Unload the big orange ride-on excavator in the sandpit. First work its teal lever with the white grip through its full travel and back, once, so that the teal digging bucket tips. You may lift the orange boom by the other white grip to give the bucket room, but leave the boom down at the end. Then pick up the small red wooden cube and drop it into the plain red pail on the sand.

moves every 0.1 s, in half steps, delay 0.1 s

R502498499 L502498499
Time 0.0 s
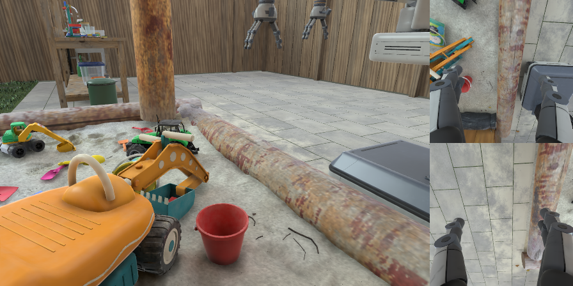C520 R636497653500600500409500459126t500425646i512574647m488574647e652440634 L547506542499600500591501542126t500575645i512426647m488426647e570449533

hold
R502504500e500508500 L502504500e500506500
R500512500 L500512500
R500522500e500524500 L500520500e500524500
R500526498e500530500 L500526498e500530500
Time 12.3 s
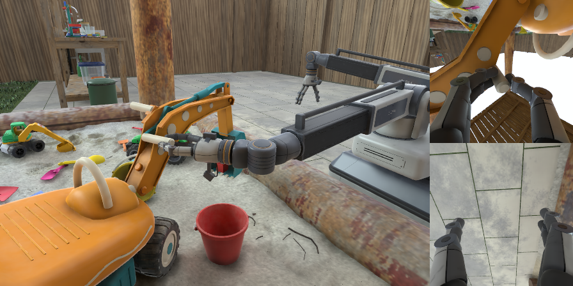C520 R636585653500600500409500459126t500425646i512574647m488574647e652528634 L467564418406500534466494406014t500514645i512486645m488480647e545563412

L496520493
hold
Lt500488494m500519494
Lt500488494m500520493
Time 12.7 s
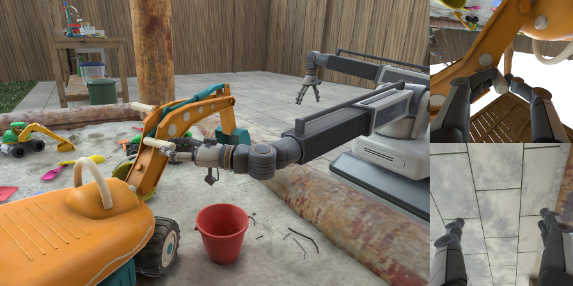C520 R636585653500600500409500459126t500425646i512574647m488574647e652528634 L467567418406499534466496406013t500513644i512486645m488478647e545566412

hold
hold
L494512492
L494514492500494498500
L494514490t500488494i500508497m500522493
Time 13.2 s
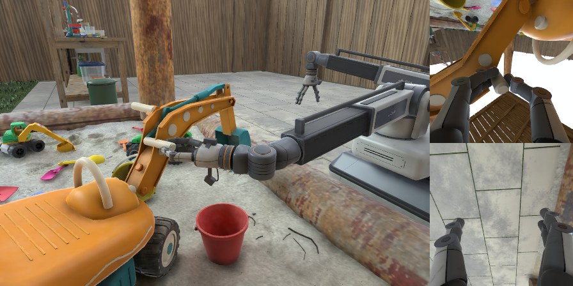C520 R636585653500600500409500459126t500425646i512574647m488574647e652528634 L467567418406499534467496406012t500512644i512488645m488478647e545566412

L492514490499492498500t500488494
hold
Lt500486493i500511496m500522494
hold
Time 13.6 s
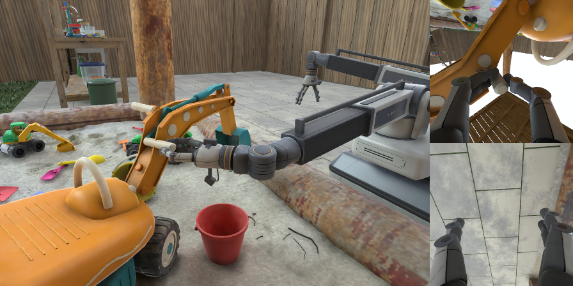C520 R636585653500600500409500459126t500425646i512574647m488574647e652528634 L467567418405499532468497405012t500511644i512488645m488476647e546566412

hold
Lt500488494i500503499
L497514495499496498500t500490495i500499501m500522494
L500516498499500498500t500492495i500497501
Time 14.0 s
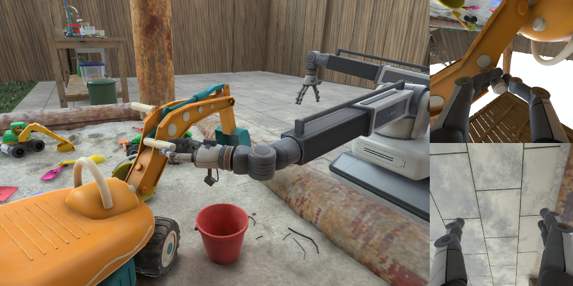C520 R636585653500600500409500459126t500425646i512574647m488574647e652528634 L467567418405499532468497405008t500509643i512494643m488475647e545566412

L502518500500502498500t500493496m500521495
L504518501500502498500t500494497i500497501m500520495
L503518503500502498500i500499500m500522494
L505518505500502498500t500494497m500523494
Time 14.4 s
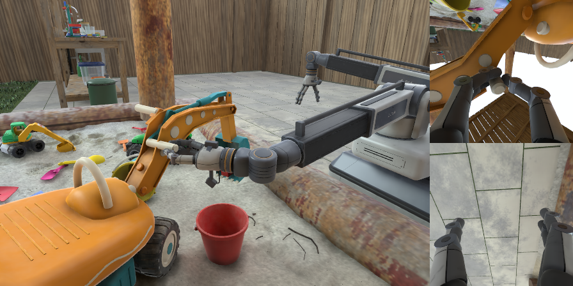C520 R636585653500600500409500459126t500425646i512574647m488574647e652528634 L468569419407499536464498407009t500508643i512492644m488473648e546567412

L505518505500502498500
L503518505500502498500
L501518502m500524493
L502516500502498499500m500525493
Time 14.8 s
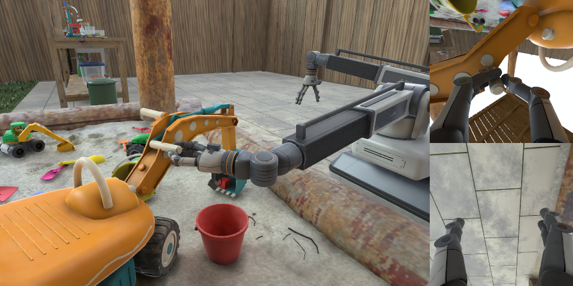C520 R636585653500600500409500459126t500425646i512574647m488574647e652528634 L470571421408500539461498408008t500508642i512493643m488472648e547569412

hold
L497510495t500496498i500503499
L497508495m500526492
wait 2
L500504500t500498499m500513497
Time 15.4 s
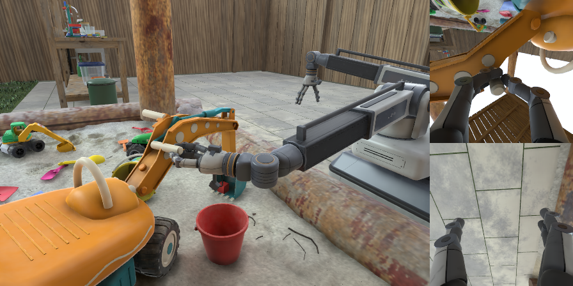C520 R636585653500600500409500459126t500425646i512574647m488574647e652528634 L471572422408499540460499408007t500507642i512495643m488473648e547571412

L503498503t500499500i500499500m500500501
L506494508t500501500i500497500m500498500
L512488509t500502500i500496501m500497500
L524490496498496500500t500503500i500495501m500496500
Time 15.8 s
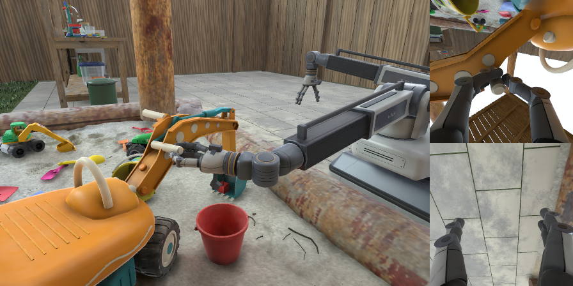C520 R636585653500600500409500459126t500425646i512574647m488574647e652528634 L471572423408500539461500408009t500509643i512494642m488472648e548570413

L539494483496492499500t500510500i500486502m500493499
L554512483485494502500t500523501i500474503m500487499
L560532499470502505500t500536500i500465502m500481499
L556554524451514506500t500525501i500475501m500486499
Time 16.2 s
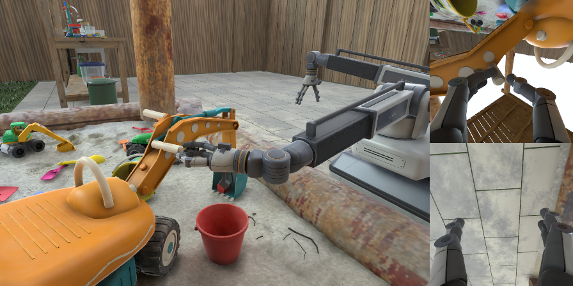C520 R636585653500600500409500459126t500425646i512574647m488574647e652528634 L478572421406501535465496407031t500521644i512481645m488465648e555569414

L546564547438522507500t500512500i500487500m500494499
L537566565432530508500t500501501i500497500m500502499
L531562572432532509500m500505500
L524554574433536512500
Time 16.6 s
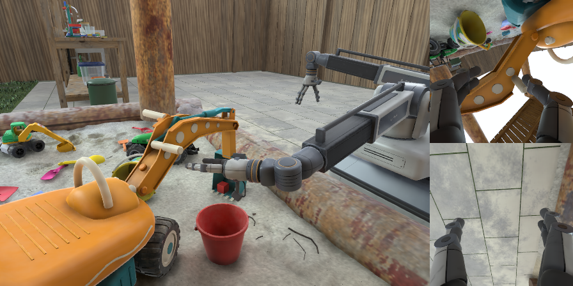C520 R636585653500600500409500459126t500425646i512574647m488574647e652528634 L488585429411513545454460421073t500545645i512457646m488453647e562574417

L521552573434538514500
L516546574436540515500m500501500
L513544578438540517500
L509540577440544518500
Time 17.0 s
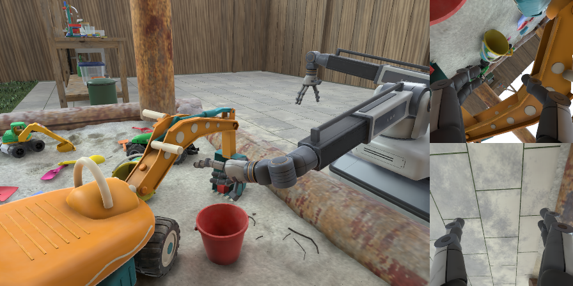C520 R636585653500600500409500459126t500425646i512574647m488574647e652528634 L492597444422529556445427461070t500544646i512457646m488457647e560575424

L507538576442546518500
L505534571444548519500
L505534571448550520500
L502534566449552520500
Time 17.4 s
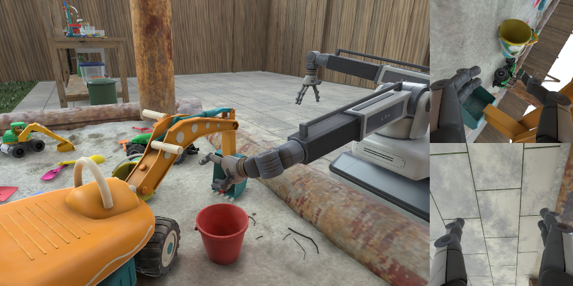C520 R636585653500600500409500459126t500425646i512574647m488574647e652528634 L494605459437544563451414511070t500544646i512457646m488457647e555575433

L500536564451554521500
L501536560453556521500
L500538556455558522500
L500540548458560520500
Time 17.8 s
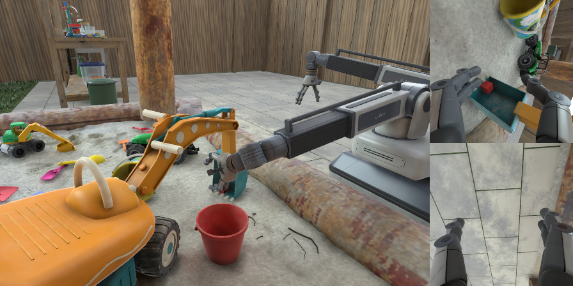C520 R636585653500600500409500459126t500425646i512574647m488574647e652528634 L495614472454559566475420555070t500544646i512457646m488457647e546574442

L502542542460562519500
L504546534464562520500
L505550528466564518500
L506550518471560517500
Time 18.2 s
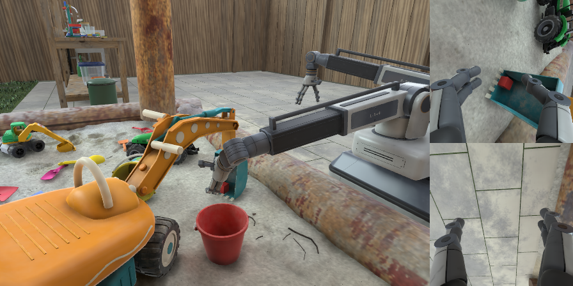C520 R636585653500600500409500459126t500425646i512574647m488574647e652528634 L495623481472573563514438577070t500544646i512457646m488457647e536575451

L505548512474554514500
L507540506481544512500
L506530501486534507500
L504514499493518504500
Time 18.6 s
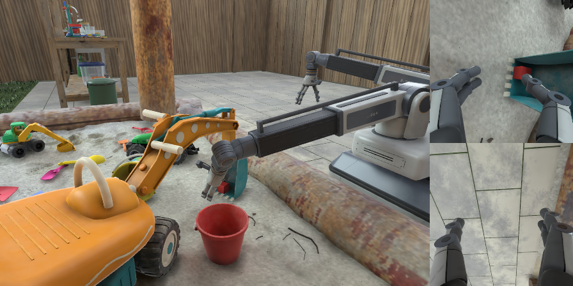C520 R636585653500600500409500459126t500425646i512574647m488574647e652528634 L497634484488582556549456575070t500544646i512457646m488457647e528580456

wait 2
L500496500500500500500
hold
Lt500509500i500508500m500509500
Lt500503501i500506501m500507501
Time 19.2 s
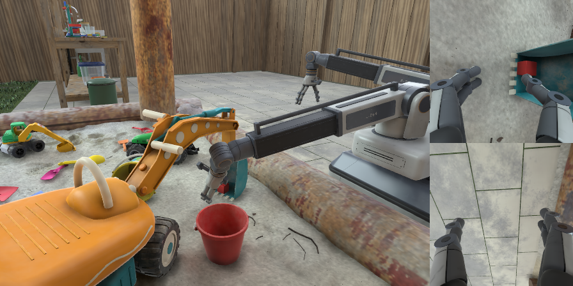C520 R636585653500600500409500459126t500425646i512574647m488574647e652528634 L497636484491583555556459572070t500544646i512457646m488457647e527581457

Li500510499m500510499
Lt500501502i500510499m500510499
Lt500502501i500510498m500510498
Lt500503501i500509499m500510498
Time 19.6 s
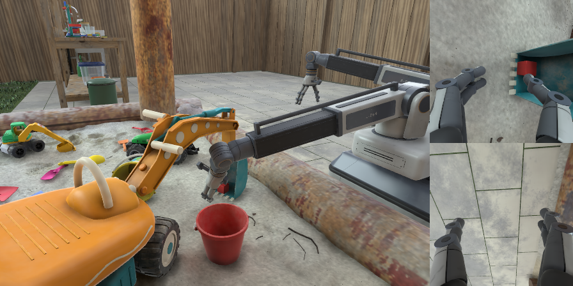C520 R636585653500600500409500459126t500425646i512574647m488574647e652528634 L497636484491583555556459572064t500548647i512467646m488467646e527581457

Lt500504500i500508499m500509498
Lt500504500i500508499m500508498
Lt500504500i500508499m500507499
Lt500503500i500507499m500507499
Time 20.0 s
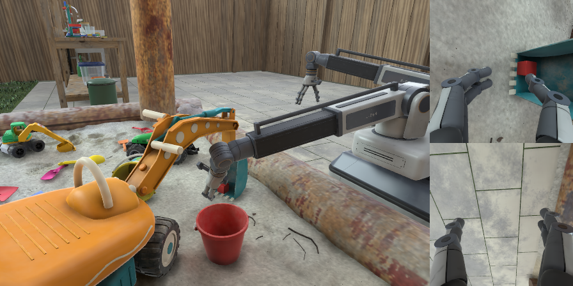C520 R636585653500600500409500459126t500425646i512574647m488574647e652528634 L497636484491583555556459572058t500552648i512476645m488477645e527581457

Lt500503501i500507499m500506500
Lt500503500i500507498m500507499
Lt500503500i500507499m500507499
L501498504t500504500i500507499m500507499
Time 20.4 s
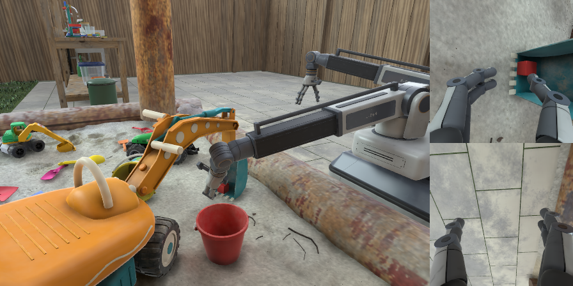C520 R636585653500600500409500459126t500425646i512574647m488574647e652528634 L497636484491583555556459572054t500556648i512485643m488486644e527581457

L506502518498500501500i500506499m500507498
L512508536495500503500t500503500i500507498m500507498
L514512549495500505500t500504500i500507498m500507498
L515516553495500505500t500504500i500507498m500507498
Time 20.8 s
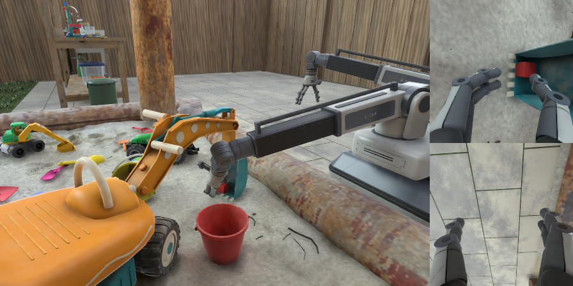C520 R636585653500600500409500459126t500425646i512574647m488574647e652528634 L498637487490584553557461572050t500560648i512493642m488494642e528581461

L515520553495500505500t500504500i500507498m500507498
L515524547495500503500t500504499i500506498
L512526534t500505499
L510524519t500505499
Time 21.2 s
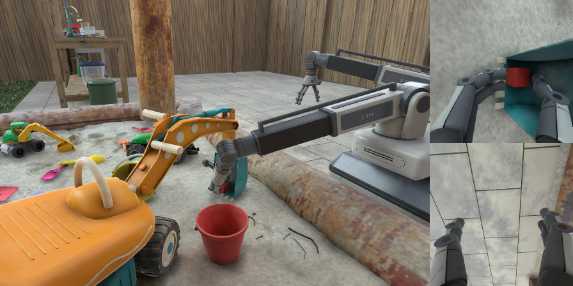C520 R636585653500600500409500459126t500425646i512574647m488574647e652528634 L501642497488586550558465574047t500565648i512501640m488501640e533584471

L506516508
L502504500500500502500t500504500
Lt500504499
Lt500505499
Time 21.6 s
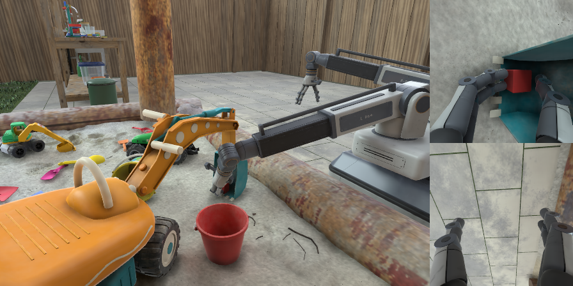C520 R636585653500600500409500459126t500425646i512574647m488574647e652528634 L502646500488586550558466574051t500571647i512502639m488503639e534588474

L500496500t500506498
Lt500501499
Lt500487504
Lt500485506
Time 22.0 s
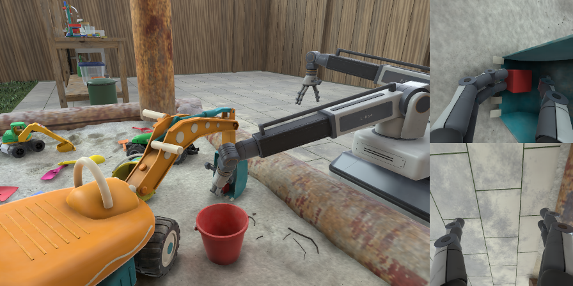C520 R636585653500600500409500459126t500425646i512574647m488574647e652528634 L502646500487586550558466574056t500575645i512503639m488503639e534588474

Lt500484505
Lt500484504
Lt500484503
Lt500484502
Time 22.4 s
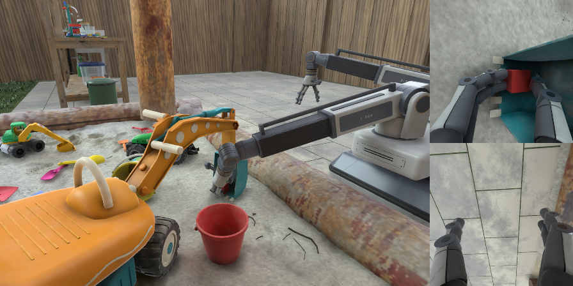C520 R636585653500600500409500459126t500425646i512574647m488574647e652528634 L502646500487586550558466574040t500559651i512503639m488502640e534587474

Lt500483502m500502498
Lt500483502m500504497
Lt500483501m500507495
Lt500483501i500502499m500509495
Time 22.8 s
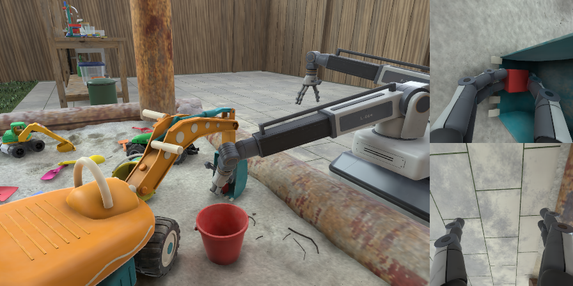C520 R636585653500600500409500459126t500425646i512574647m488574647e652528634 L502645500487586550558466574036t500553652i512501640m488499640e534587474

Lt500482501i500504498m500509495
hold
hold
L502494499
L502484499
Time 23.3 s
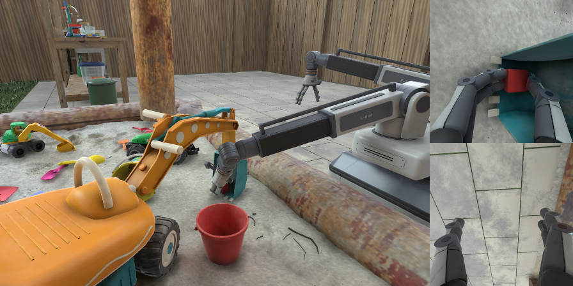C520 R636585653500600500409500459126t500425646i512574647m488574647e652528634 L502645500487586550558466574036t500552652i512500640m488498641e534587474

L502476500
L499474498
L491482479
L482488456
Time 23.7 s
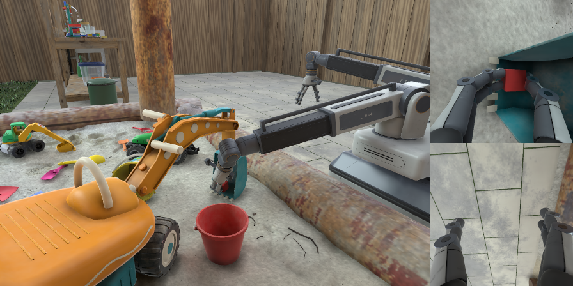C520 R636585653500600500409500459126t500425646i512574647m488574647e652528634 L502641499487586550558466574033t500549652i512499641m488498641e534584474

L475492438
L477492428500500502500
L501494424495500505500
L530494429490500508500
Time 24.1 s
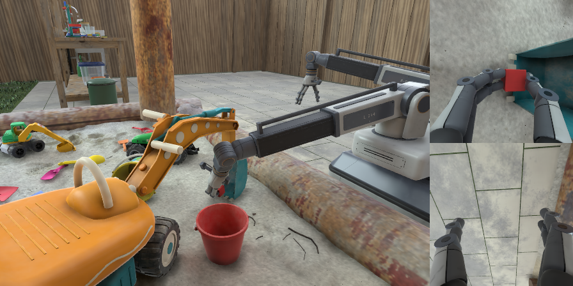C520 R636585653500600500409500459126t500425646i512574647m488574647e652528634 L498640487487586549558467574033t500549652i512499641m488498641e530583464

L554494435487500509500
L561494439487500509500
L562498442487500509500
L556504448487500509500
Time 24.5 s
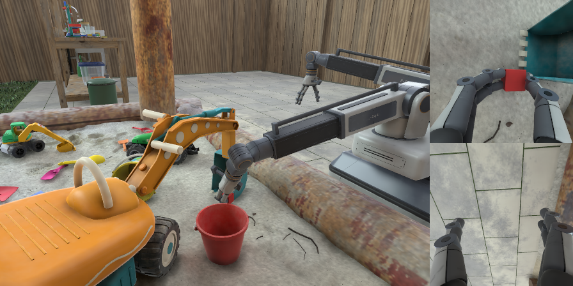C520 R636585653500600500409500459126t500425646i512574647m488574647e652528634 L508640473481589542560476576033t500549652i512499641m488498641e541581456

L538518464492500506500
L516526486497500503500
L503520497
hold
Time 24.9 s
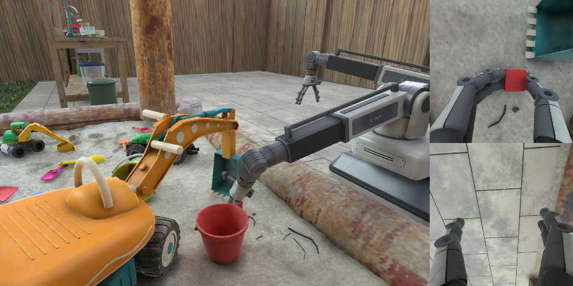C520 R636585653500600500409500459126t500425646i512574647m488574647e652528634 L514644467478590538561482578033t500549652i512499641m488498641e551583453

hold
Lt500490501i500503499m500507496
L501498502t500497501i500501500m500503499
L505496505t500501500i500499500m500499500
L506492508t500502500i500498500m500498500
L504472507t500503500i500497500m500497500
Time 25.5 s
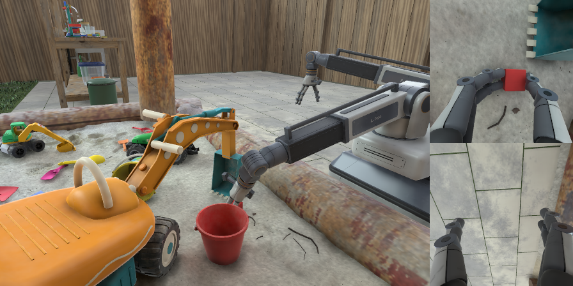C520 R636585653500600500409500459126t500425646i512574647m488574647e652528634 L515644468478590538561482578035t500550653i512498642m488497642e551584453

L503450505502496500500t500504500i500496500m500496500
L501432502509482498500t500512497i500479503m500479503
L500426502519466497500t500512496i500471505m500470505
L494428499528452495500t500509495i500464504m500467504
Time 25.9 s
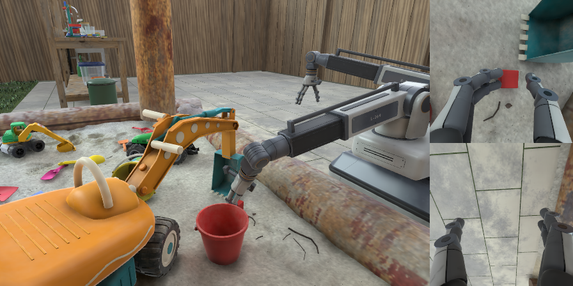C520 R636585653500600500409500459126t500425646i512574647m488574647e652528634 L515636469476589539557480580047t500555652i512492642m488490642e553577454

L493434496537442493500t500502496i500474502m500475502
L490440491542438490500t500498497
L487440484544436489500t500496498i500493500m500493500
L485442480544438489500t500495499m500497500
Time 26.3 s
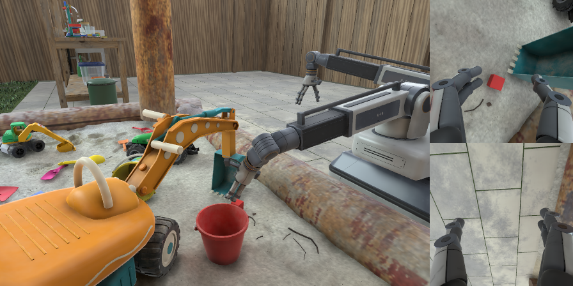C520 R636585653500600500409500459126t500425646i512574647m488574647e652528634 L514623468464580547523458588088t500562647i512458647m488457646e559571449

L482446475546440489500t500494499i500498500
L481448470549444488500t500493499
L478448464551444486500t500493500
L477448459553446487500t500494500
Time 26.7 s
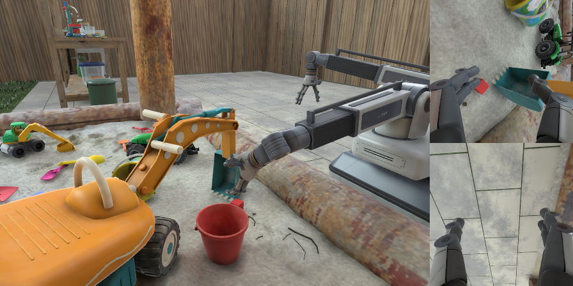C520 R636585653500600500409500459126t500425646i512574647m488574647e652528634 L510612464449568553484432571083t500555646i512455647m488455646e563568443

L476450457555448487500t500494500
L475450452557450488500
L472450448559452488500
L471450443561456489500
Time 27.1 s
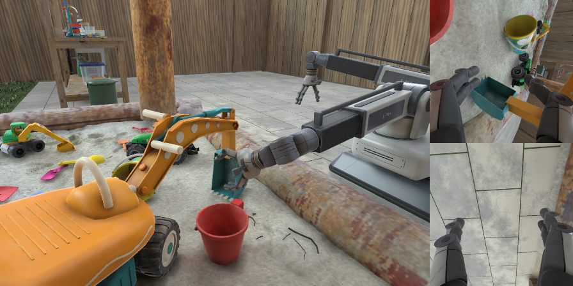C520 R636585653500600500409500459126t500425646i512574647m488574647e652528634 L505602455435552555457415530076t500548645i512454647m488455646e566567435

L472450441563458487500
L471450437563460487500
L469448434565462490500
L468448430566464490500
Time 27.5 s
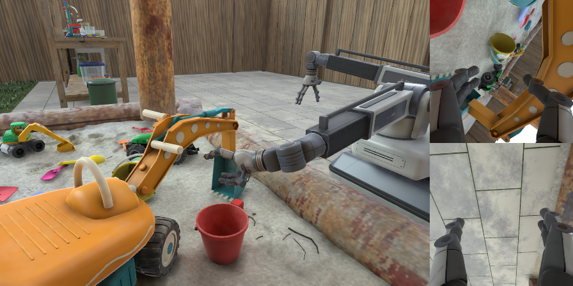C520 R636585653500600500409500459126t500425646i512574647m488574647e652528634 L498592443423535552448417479076t500547645i512454647m488455646e566568426

L469448428568466491500
L469446426570468491500
L469446426570472493500
L470448431565476496500
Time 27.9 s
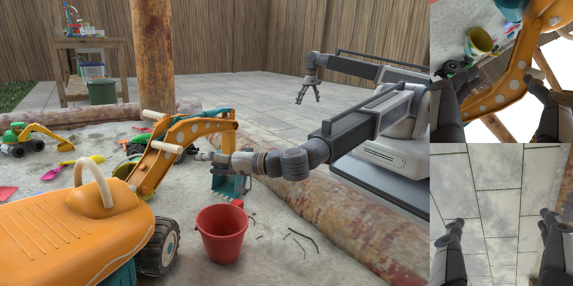C520 R636585653500600500409500459126t500425646i512574647m488574647e652528634 L492581429413518545454443433076t500547645i512454647m488455646e565568416

L475452438558480498500
L480460449548486498500
L485468461535490499500
L491482479518494501500
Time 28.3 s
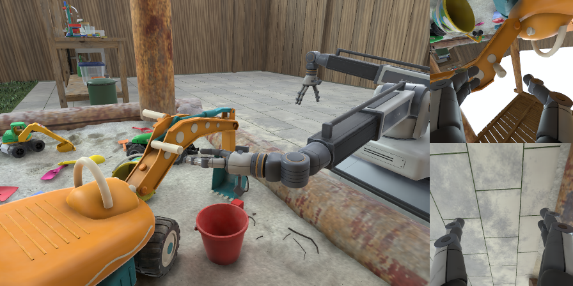C520 R636585653500600500409500459126t500425646i512574647m488574647e652528634 L486572416407503537463477410076t500547645i512454647m488455646e562568409

L498492493
L502496500502500500500
hold
hold
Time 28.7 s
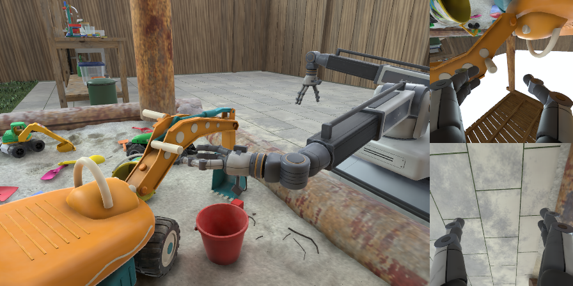C520 R636585653500600500409500459126t500425646i512574647m488574647e652528634 L485570413406500535466485407076t500547645i512454647m488455646e562568408

hold
L483496518498498500500t500493500i500509500m500509500
L466496535t500489500i500512500m500512500
L450496549i500512500m500512500
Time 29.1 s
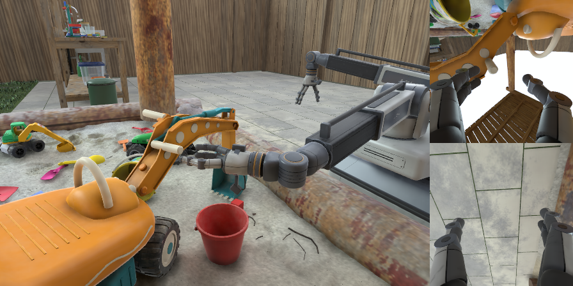C520 R636585653500600500409500459126t500425646i512574647m488574647e652528634 L483570415406500534466485407069t500544645i512458647m488458647e561568409

L447496546t500489500i500512500m500512500
L452496542t500488500i500512500m500512500
L463496532t500488500i500512500m500512500
L481496518t500488500i500512500m500512500
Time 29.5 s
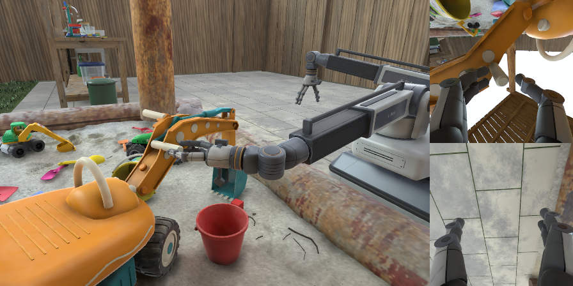C520 R636585653500600500409500459126t500425646i512574647m488574647e652528634 L473570424406500534466485407041t500530646i512472647m488473647e552567416

Lt500488500i500512500m500511500
Lt500497499i500502499m500502499
Lt500491497i500507498m500507498
Lt500497499i500502499m500502499
Lt500490497i500508498m500507498
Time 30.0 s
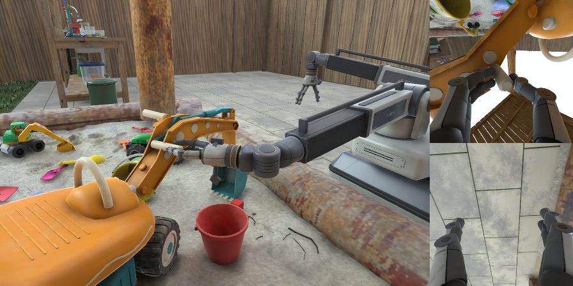C520 R636585653500600500409500459126t500425646i512574647m488574647e652528634 L471570425406500534466485407020t500520645i512482646m488483646e550567418

Lt500484494i500513496m500511497
Lt500480491i500516494m500513495
Lt500481492
L500496500t500483493i500513495m500509496
Lt500482492i500514495m500510496
Lt500481492i500515495m500511496
hold
Li500515494
hold
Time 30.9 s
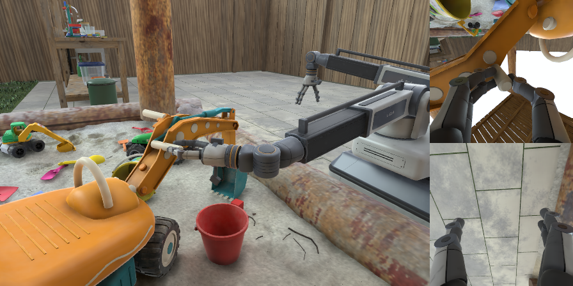C520 R636585653500600500409500459126t500425646i512574647m488574647e652528634 L471570425406500535466485407015t500517645i512484646m488486645e550567418

hold
L500490500495500505500
L500482500488502507500
L502474500482504508500
L502470499479504509500
L500466500474502512500
